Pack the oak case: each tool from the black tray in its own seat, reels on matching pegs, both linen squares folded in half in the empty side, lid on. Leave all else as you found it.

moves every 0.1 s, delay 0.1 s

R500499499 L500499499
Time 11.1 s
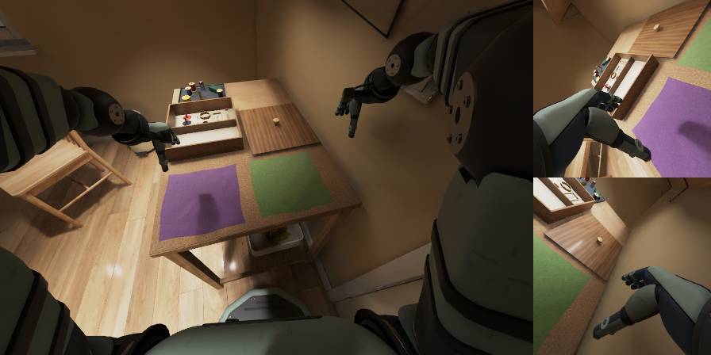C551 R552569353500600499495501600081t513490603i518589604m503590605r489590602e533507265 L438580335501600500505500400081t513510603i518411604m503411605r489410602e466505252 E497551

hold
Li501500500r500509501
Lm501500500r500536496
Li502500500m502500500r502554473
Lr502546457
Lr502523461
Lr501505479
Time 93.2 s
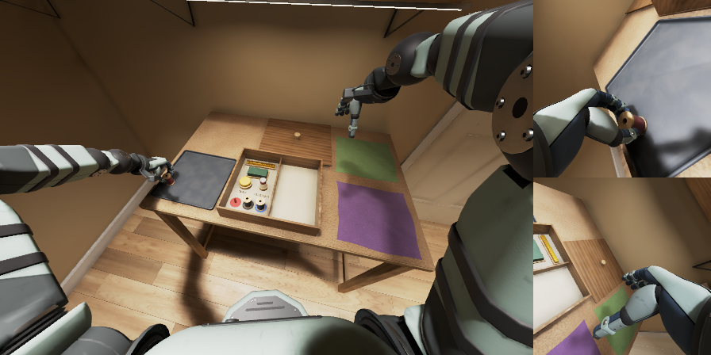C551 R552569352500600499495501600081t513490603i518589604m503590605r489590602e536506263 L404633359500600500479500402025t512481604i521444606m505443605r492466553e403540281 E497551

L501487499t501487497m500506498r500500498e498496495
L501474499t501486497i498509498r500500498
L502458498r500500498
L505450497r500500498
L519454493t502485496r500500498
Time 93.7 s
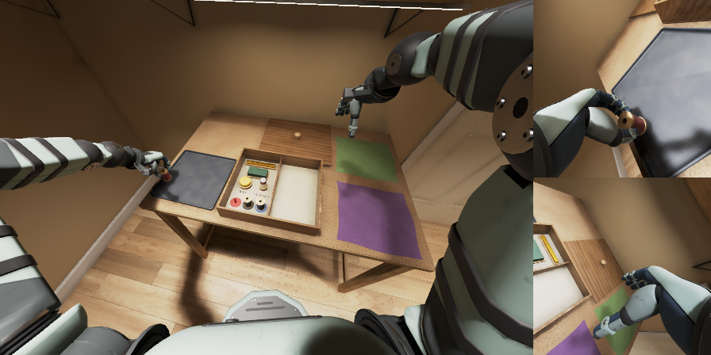C551 R552569352500600499495501600081t513490603i518589604m503590605r489590602e537506262 L404624359500600500479500402025t512481605i521444606m505443605r492466551e403534276 E497551

L534467488m500506498r500500498
L546482483t502484496r500499498
L552494481t502483496i498510497m500507498
L555499481t502482495m500508497
L554500481r499499499
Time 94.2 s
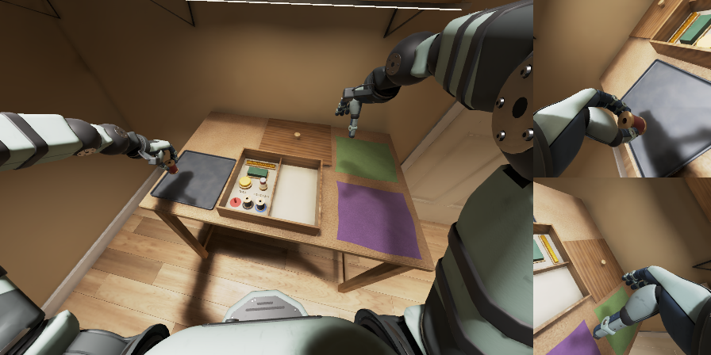C551 R552569352500600499495501600081t513490603i518589604m503590605r489590602e536506263 L424609352500600500479500402024t512480604i520444606m505443605r492465548e412520269 E497551

L554499481
L554499481
L554500480
L554500480500500501500
L554501481
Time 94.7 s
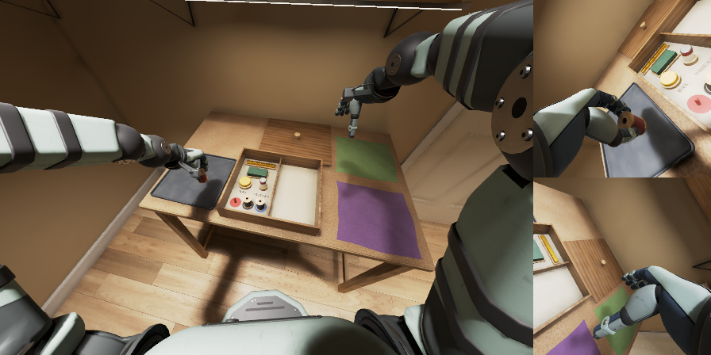C551 R552569352500600499495501600081t513490603i518589604m503590605r489590602e536506263 L450609344500600500479500402024t512480604i520444606m505443605r491464547e424514270 E497551

L551505482e534496507
L537518487
L522531492
L508534496
L502528498
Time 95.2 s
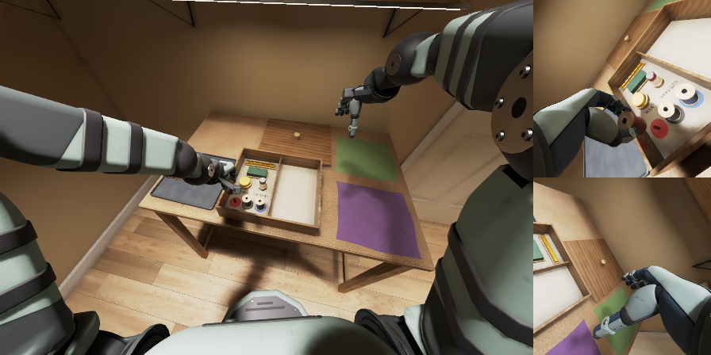C551 R552569353500600499495501600081t513490603i518589604m503590605r489590602e536506263 L472617337500600500479500402024t512480604i520444606m505443605r491464547e439514276 E497551

L500515499
hold
hold
hold
hold
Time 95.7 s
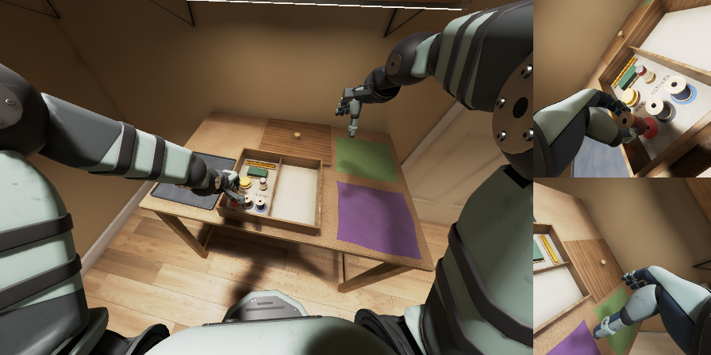C551 R552569352500600499495501600081t513490603i518589604m503590605r489590602e536506263 L473624336500600500479500402024t512480604i520444606m505443605r491464547e441518281 E497551

hold
hold
hold
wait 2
L499500499
hold
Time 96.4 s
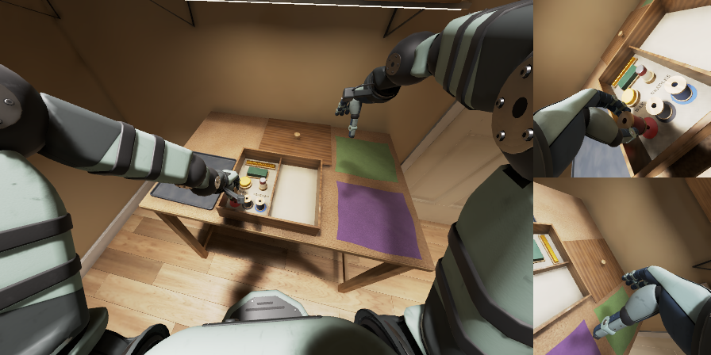C551 R552569352500600499495501600081t513490603i518589604m503590605r489590602e536506263 L473624336500600500479500402024t512480604i520444606m505443605r491464547e441518281 E497551

L499500499
hold
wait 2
L500500501499500497500
L500502502498500495500
L499504502
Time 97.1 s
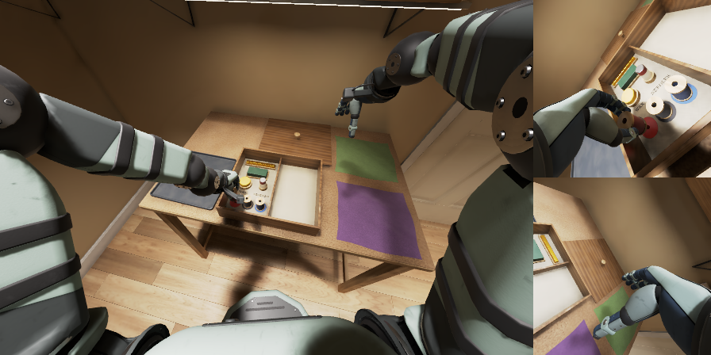C551 R552569352500600499495501600081t513490603i518589604m503590605r489590602e536506263 L472625336501600499479500402024t512480604i520444606m505443605r491464547e440518281 E497551

L500505500
L500504499
L501504498
L500505499
L500505499
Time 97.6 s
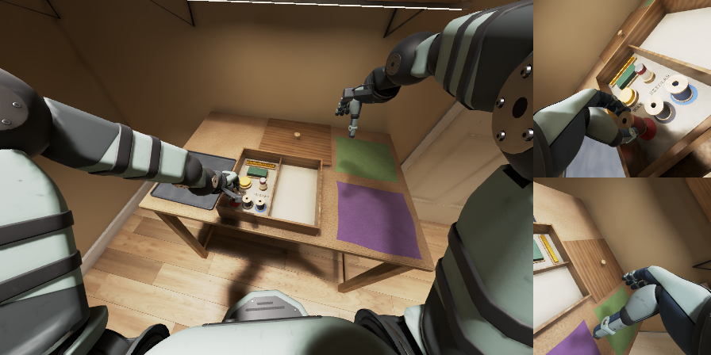C551 R552569352500600499495501600081t513490603i518589604m503590605r489590602e536506263 L472627337504600498479499402024t512480604i520444606m505443605r491464547e438520283 E497551

L500505499
L500504499
L500504499
L500505499
L500505499
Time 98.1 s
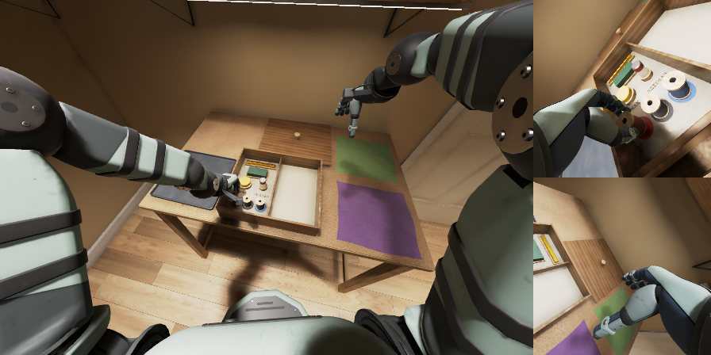C551 R552569352500600499495501600081t513490603i518589604m503590605r489590602e536506263 L472630337504600498479499402024t512480604i520444606m505443605r491464547e439522285 E497551

L500505499
L500504499
L501504499
hold
hold
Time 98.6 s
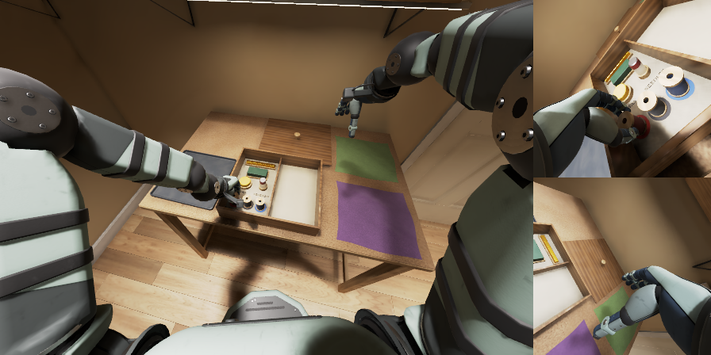C551 R552569352500600499495501600081t513490603i518589604m503590605r489590602e536506263 L472633337504600498479499402024t512480604i520444606m505443605r491464547e439524287 E497551

L500500500
hold
Lt501487497i499508498m500505499
Lt500495499i500503499m500502499
Lt500501500i500499500m500499500
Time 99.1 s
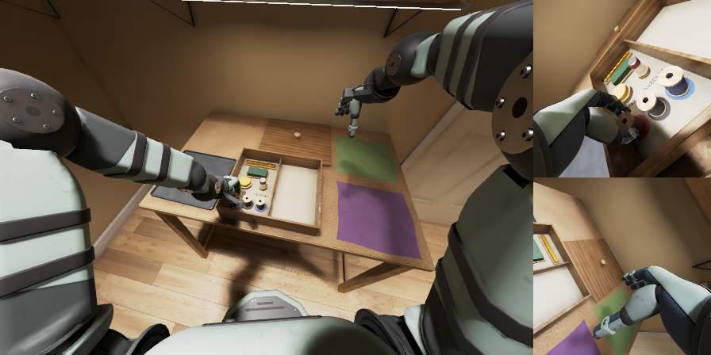C551 R552569352500600499495501600081t513490603i518589604m503590605r489590602e536506263 L472633337504600498479499402024t512481604i520445606m505443605r491464547e439524287 E497551

hold
Li499498500m500499500
Lt501500500m500499500
Lt500502500i500497500m500496500
Lt500506500i500492500m500493500r500501502
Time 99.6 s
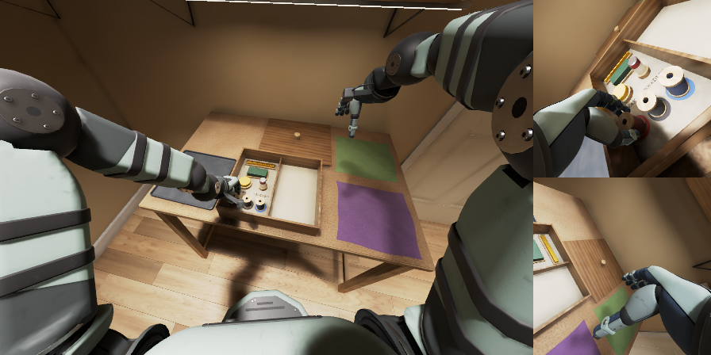C551 R552569352500600499495501600081t513490603i518589604m503590605r489590602e536506263 L472633337504600498479499402029t512483605i520443606m505442605r491464547e439524287 E497551

Lt500506500i500492500r500501504
Lt501503500r500501504
Lt501499500r501501505
Lr501501505
R499500498500499500500t500502501i500498501m500498500r500498500 L500497499
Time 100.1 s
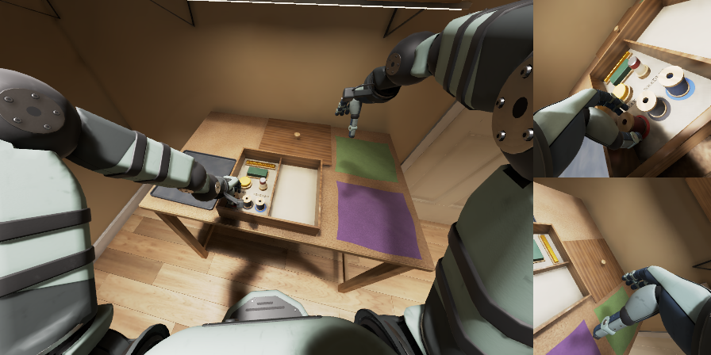C551 R552569352500600499495501600081t513490603i518589604m503590605r489590602e536506263 L472633337504600498479499402041t513488605i520434606m505435605r491466551e439524287 E497551

R492503498500495500500t500505501i500495501m500495500r500495500 L500488499t500499500i500501500
R484507497500489500500t500508501i500492501m500492500r500492500 L500477499
R478510496500484500500t500510500i500490500m500490500r500490500 L497466501
R475511495501482500500t500511500i500490500m500489500r500489500 L494460506500501500500i500499500
R473513495501481500500t500511500i500490500m500488500r500489500 L487468515500507500500
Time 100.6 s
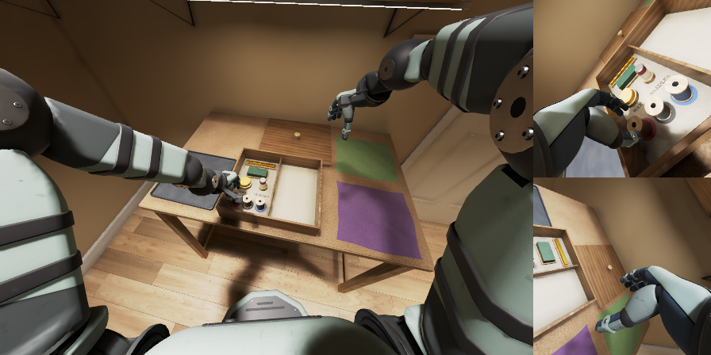C551 R547572352500600499481501598071t513497605i518581605m503582605r490582602e536506263 L472625337504600498479499402039t513487605i520435606m505435605r492466555e438519281 E497551

R473513496500481500500t500511500i500489500m500488500r500489500 L480481525500514500500t500501500
R472513497500481500500t500504500i500498500m500499500r500494500 L473491533501518500500
R472513497500481500500t501515499i500492500m500497500r500495500 L470495537501519500500
R473513495500481500500t500501500i500499500m500498500r500499500 L469496536501518501500
R475512494500481501500t500502500i500496500m500495500r500497500 L470496536501518501500
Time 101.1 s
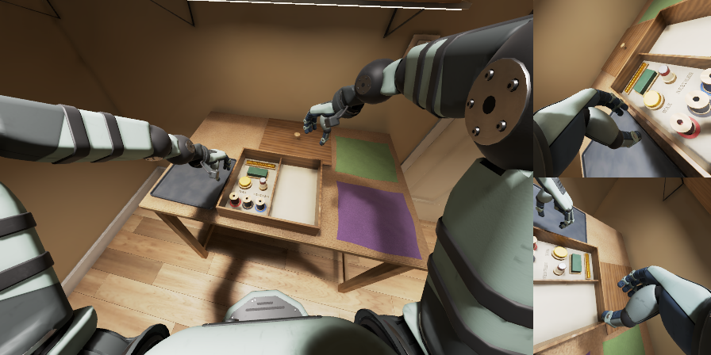C551 R531580350501600499445501584043t513514604i518568606m503570605r490568602e537508268 L459615353503600498454500411040t513487605i520434606m505435605r492466555e424523281 E497551

R475512494500481501500t500505500i500496500m500497500 L471496536501518501500
R474512496501481500500t500499500i500499500m500498500 L471496537501518500500
R473512496501481500500 L471496537501518500500
R473512496500481500500m500499500 L472496535501517500500
R474512495500481500500 L477496528501514501500
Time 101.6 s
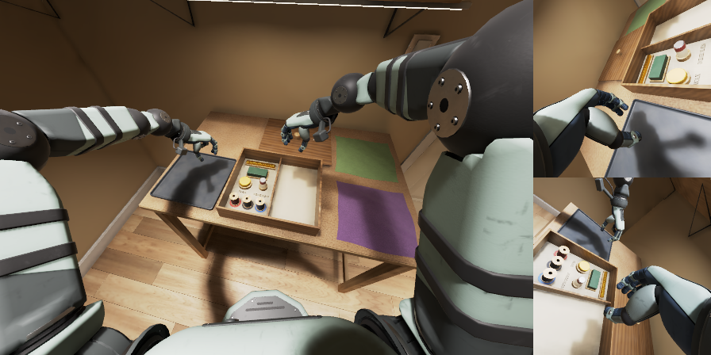C551 R518586348500600500422500563038t513515604i518565606m503566605r490566602e537510273 L445613371502600499430500429040t513487605i520434606m505435605r492466555e420536289 E497551

R475513495500481501500 L483497520501510501500
R475512495500482501500 L492497510501505500500
R474512495500481500500
R474512495501481500500e502514519 L501498498501500500500
R474513495501481500500e503515520
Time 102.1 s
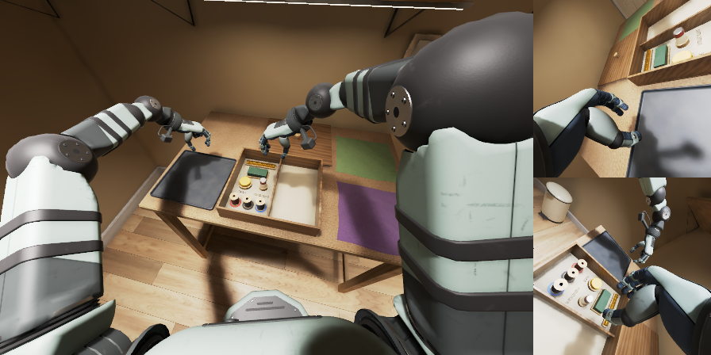C551 R504593345500600499405500532041t513513604i518566606m503566605r490566602e536516281 L437612380501600500419501441040t513487605i520434606m505435605r492466555e419550296 E497551

R475512496500482501500e499518521
R475512496500482501500e496521521
R474513496500481500500 L501500499
R474513495501481500500
R474512496501481500500
